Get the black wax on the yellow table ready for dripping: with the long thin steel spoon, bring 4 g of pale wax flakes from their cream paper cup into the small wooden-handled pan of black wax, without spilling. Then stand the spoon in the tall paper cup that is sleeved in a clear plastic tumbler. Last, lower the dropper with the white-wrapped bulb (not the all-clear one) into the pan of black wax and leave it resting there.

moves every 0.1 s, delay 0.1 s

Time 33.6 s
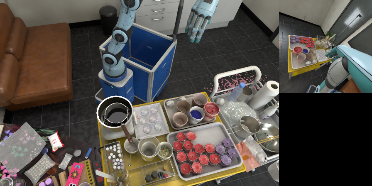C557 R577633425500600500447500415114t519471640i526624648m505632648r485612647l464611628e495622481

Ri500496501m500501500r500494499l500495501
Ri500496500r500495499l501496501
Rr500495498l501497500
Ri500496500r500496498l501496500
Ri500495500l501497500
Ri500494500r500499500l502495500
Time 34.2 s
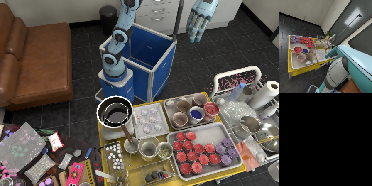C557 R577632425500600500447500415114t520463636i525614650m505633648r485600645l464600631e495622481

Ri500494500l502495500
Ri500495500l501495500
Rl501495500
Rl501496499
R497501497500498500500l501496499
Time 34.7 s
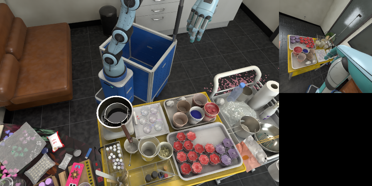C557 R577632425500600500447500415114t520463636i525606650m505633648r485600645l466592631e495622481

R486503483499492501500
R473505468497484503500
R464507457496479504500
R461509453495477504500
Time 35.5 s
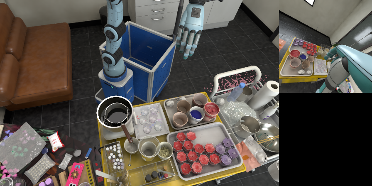C557 R559637402494600494482493402114t520463636i525606650m505633648r485600645l467589630e474616484

R458509451494476504500
R458509451494476504500
R458509451494476504500
R458509451494476503500
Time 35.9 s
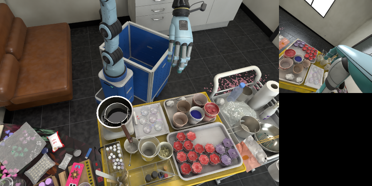C557 R545640386492599488510488401114t520463636i525606650m505633648r485600645l467589630e462615488

R458509451494476503500
R458509450494476504500
R458509450494476504500
R457509450494476504500
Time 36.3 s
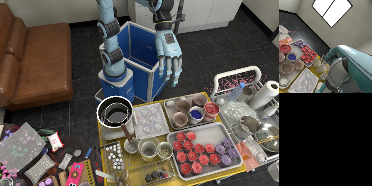C557 R532643370492598481537485408114t520463636i525606650m505633648r485600645l467589630e456614491

R457509450494476504500
R457508449495476504500
R457509449495476504500
R457509449495476504500
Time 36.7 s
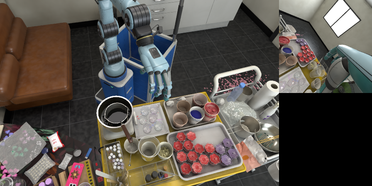C557 R519646354494596474561483423114t520463636i525606650m505633648r485600645l467589630e457614488

R457509450495476504500
R457509450495476504500
R457509450495476504500
R457509450495476504500
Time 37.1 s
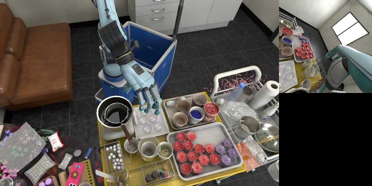C557 R505649337497595468581483443114t520463636i525606650m505633648r485600645l467589630e458616476

R458510449495476504500
R457510449495476504500
R457510449495476504500
R457510450496476504500
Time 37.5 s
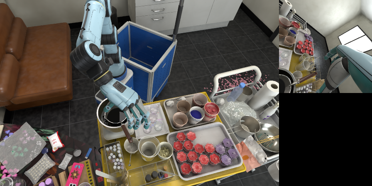C557 R492652320503593463594485468114t520463636i525606650m505633648r485600645l467589630e456620457

R458510450496476504500
R459513452496476504500
R465522458497480504500
R473534467498485503500
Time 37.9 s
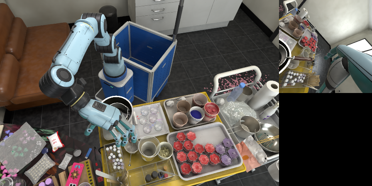C557 R479655304509591460599488495114t520463636i525606650m505633648r485600645l467589630e451631432

R485549479499491502500
R494559488
R499563494
R501562497
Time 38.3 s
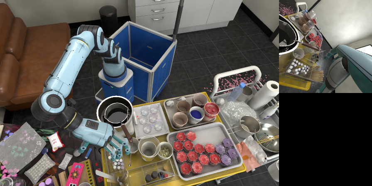C557 R474670297512591460599490506114t520463636i525606650m505633648r485600645l467589630e447639420

R503557500
R505549502
R504532503
R502517502
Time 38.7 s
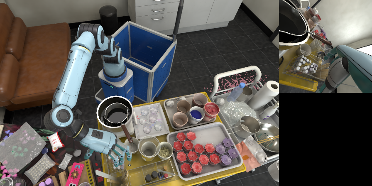C557 R475688297511591460599490506114t520463636i525606650m505633648r485600645l467589630e448638422

R501506501499500500500
hold
hold
R501501501t502499500
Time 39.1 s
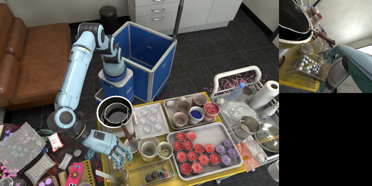C557 R475691297511591460599490506114t520463636i525606650m505633648r485600645l467589630e448638423

R503508503
R506516505499500501500t501499500
R508521507498500501500t498497498
R510522508498501502500
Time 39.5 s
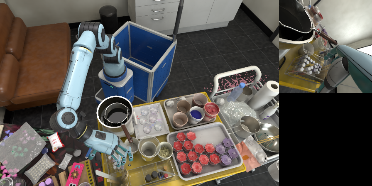C557 R476694298511591459599491506114t522467639i525606650m505633648r485600645l467589630e448637423

R509521508498501503500
R508519507499502504500
R505517506499504506500t500499499
R504514505500505507500
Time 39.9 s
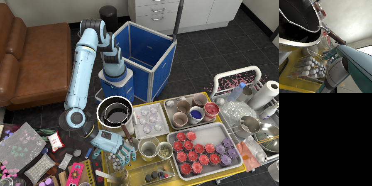C557 R479701300507590457600494504114t520464636i525606650m505633648r485600645l467589630e450635427

R503514504500506507500
R503513504500506507500t502499500
R502509503500504505500
hold
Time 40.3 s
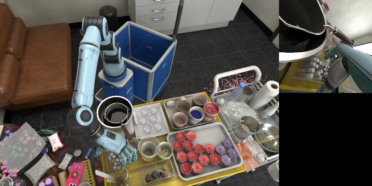C557 R480706301498590457600502498114t521464637i525606650m505633648r485600645l467589630e452633430

R500502501t498498498
hold
hold
Rt501499500
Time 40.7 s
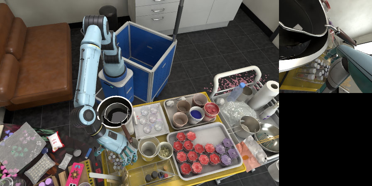C557 R480707302496590457600503497114t520463636i525606650m505633648r485600645l467589630e453633430

hold
hold
Rt499498499m500494501
hold
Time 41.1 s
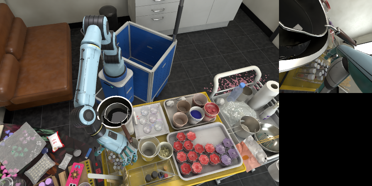C557 R480707302496590457600503497114t522465637i525606650m505633648r485600645l467589630e453633430

Rm500494501
Rt499497498m500494501
Rm500494501
Rm500494501
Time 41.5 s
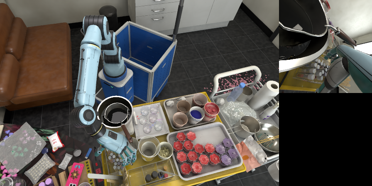C557 R480706302496590457600503497114t520465637i525606650m505625650r485599645l467589630e453633430

Rm500494501r500501499
Ri499501499
Ri499502499r499502499
Rr499503500
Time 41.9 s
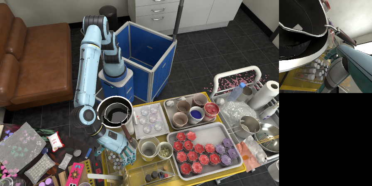C557 R480706302496590457600503497114t520464636i525604649m505623650r485599644l467589630e453633430

Ri499503500
Ri500503500r500502501
Rm500496500r501501501
Ri501503500r501500501
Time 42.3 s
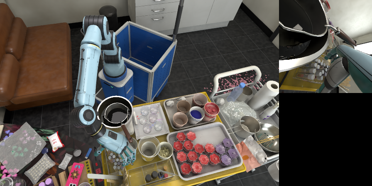C557 R480706302496590457600503497114t520464636i524605649m504623650r485600645l467589630e453633430

Ri502502500r502500500
Ri502502500
Rr500501499
R500497498497498497500r499502499
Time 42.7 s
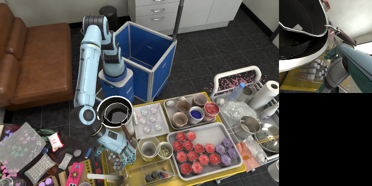C557 R480706302496590457600503497114t520464636i526605649m505623650r486599645l467589630e453633430

R499492495494496493500i499502500r498503499
R497488494492494488500i498502500r498504500
R496487494492493484500i498501500m500496501r498503500
R494486494492493481500i498502500r499502501
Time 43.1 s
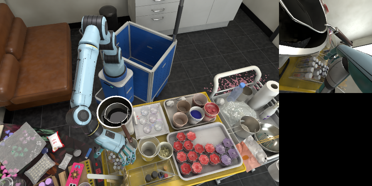C557 R480704300505587452600495502114t520464636i525605649m504623649r485600644l467589630e452633430

R491484495493494478500m500496501r500501501
R487479494496497479500i500503500r501499501
R484474494500500481500i501503499r502499500
R486469493504502485500i502502499
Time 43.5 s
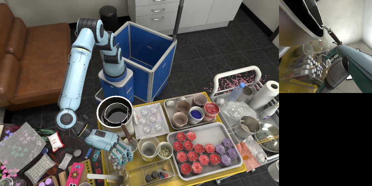C557 R478698298527581447596473508114t520464636i524605649m504623650r485599645l467589630e447635428

R491466492507503489500i502502499r502501499
R500467483510507494500i502501500r501503499
R509472473512512498500r500504500
R516477464513517501500i500498501r498505500
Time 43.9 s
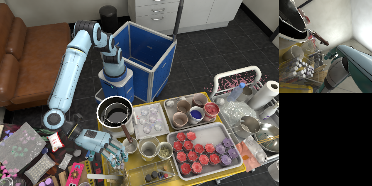C557 R476687295534581452593462500114t520464636i526605649m504623650r487599644l467589630e443637425

R519478461513520503500i499498501
R520480468512521503500i498499501r498503500
R522480481511522502500i498502500r498501501
R522481501511522500500i498504499r499499501
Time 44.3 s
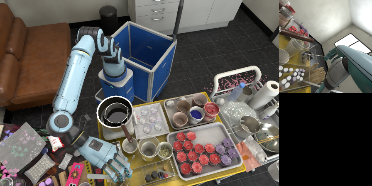C557 R481681284522589460591467475114t520464636i525602650m504623650r484602645l467589630e447640419

R524480519510523499500i499503499r500497501
R524481532510523499500i501503499r502497500
R524482539510523499500i502504500r502498499
R524483541510523499500i503505500r502502499
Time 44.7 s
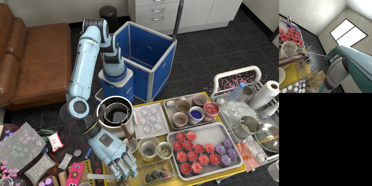C557 R488676289513594467581471449114t520464636i524604649m504622650r485598645l467589630e453635427

R524483542510523498500
R527485541510523498500m500497501
R530488540510523498500i500502500r500504500
R537494538510523499500i499501500r499504500
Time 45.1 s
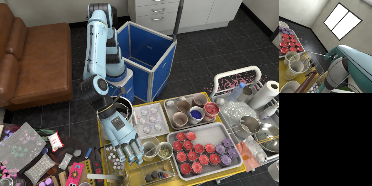C557 R496671303508597476564476427114t520464636i526606649m504623650r486599645l467589630e458626443

R542499535510523499500i498500500r498504500
R544504533510523498500i498500500
R543509531510523498500i498500500r498503500
R533518527510522498500r499501500
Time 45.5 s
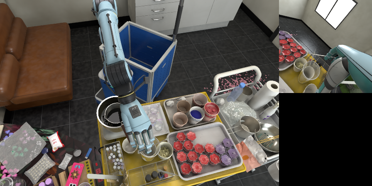C557 R509671315505599486542485411114t520464636i524604649m504623651r484601645l467589630e463622454

R520529522510522498500i501502499
R505540517510523498500i502502499r501499500
R495547513510523498500i502503499r502498500
R493539509508517498500i502503500r502497500
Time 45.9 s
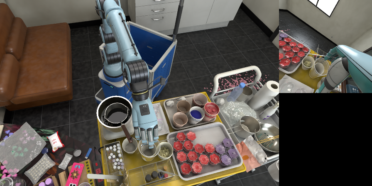C557 R515681323505600496518495402114t520464636i525604649m504623651r484600645l467589630e467621457

R494524505505510499500i502502500r502498500
Ri501499501r501500500
Ri499498501r500503500
Ri498498501r499505500
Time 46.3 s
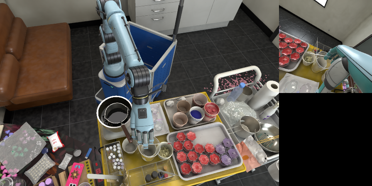C557 R513689325506600500506500400114t520464636i526604649m504622651r486597645l467589630e467621457

Ri498501500r498505500
Ri498504500m500497501r498505500
Rr498503500
R500500500i500504499
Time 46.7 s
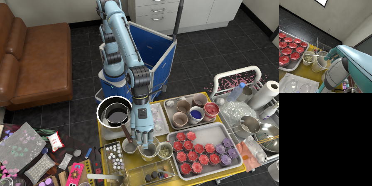C557 R513689325506600501506500400114t520464636i524603650m504622651r484601645l467589630e467621457

Ri501502499r500499500
Ri502502499r501498500
Ri502503499r502497500
Ri502504500
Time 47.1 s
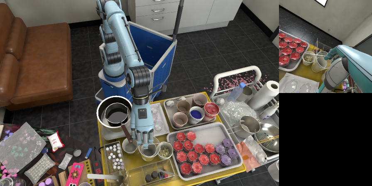C557 R513689325506600501506500400114t520464636i525604649m504622651r484599645l467589630e467621457

Ri501503500r502500499
Ri500500501r501502499
Rr500504500
Ri498499500r499505500
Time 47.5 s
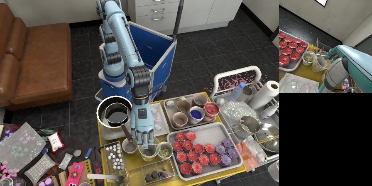C557 R513689325506600501506500400114t520464636i526604649m505622651r486598644l467589630e467621457

Ri498501500r498505500
Ri498502500r498504500
Ri499505500r498502501
Ri501505500r499501501
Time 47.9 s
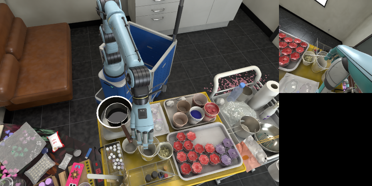C557 R513689325506600501506500400114t520464636i524603650m504622651r484601644l467589630e467621457

Ri502504500r500499501
Ri502502499r502498500
Ri502502499
Rr502501499
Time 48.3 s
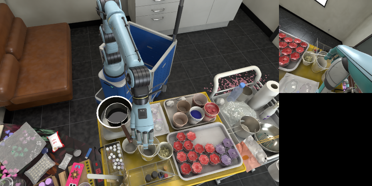C557 R513689325506600501506500400114t520464636i525605649m505622651r485599645l467589630e467621457

Rr501502499
Ri500502500
Ri498501500r499503499
Ri498500500r498504500
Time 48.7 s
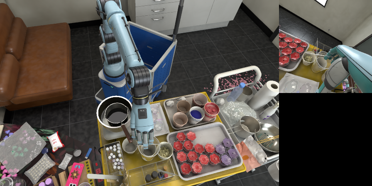C557 R513689325506600501506500400114t520464636i526605649m505622651r486598644l467589630e467621457

Ri498500500r498504500
Ri499500500r498503501
hold
Ri501502500r500500501
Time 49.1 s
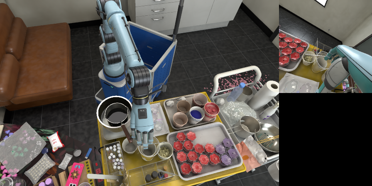C557 R513689325506600501506500400114t520464636i524603649m504622651r484601645l467589630e467621457

R500501499501501497500i502503500r502499500
R499504498502504491500i502504500r502498500
R498507498503506485500i502504500r502498499
R498509498504508482500i502505500
